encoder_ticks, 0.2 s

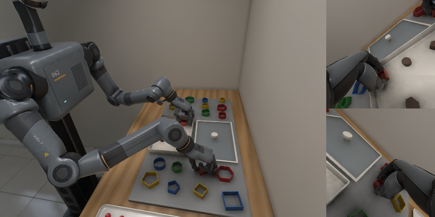R joints 31 19 -31 87 15 -70 30, 659 -109 34, -1 0 -100, 99 15 -1, 23, tips 17 27 123, 25 66 124, 6 66 124, -13 40 65. L joints 8 14 -21 111 -2 -81 30, 555 176 42, 0 0 -100, -100 -6 0, 23, tips 17 -25 123, 25 -65 125, 6 -66 124, -14 -43 56. Torso joints 667. Base. Camera 671 -593 606, -23 82 -53, 97 22 -9
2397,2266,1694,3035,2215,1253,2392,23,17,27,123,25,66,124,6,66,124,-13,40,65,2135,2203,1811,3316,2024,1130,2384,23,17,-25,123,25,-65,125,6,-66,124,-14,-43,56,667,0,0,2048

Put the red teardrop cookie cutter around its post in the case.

2400,2268,1698,3045,2218,1241,2392,8,18,38,121,25,61,123,6,62,123,-13,40,62,2133,2203,1811,3314,2023,1133,2384,10,17,-26,123,25,-64,125,6,-66,124,-13,-43,56,667,0,0,2048
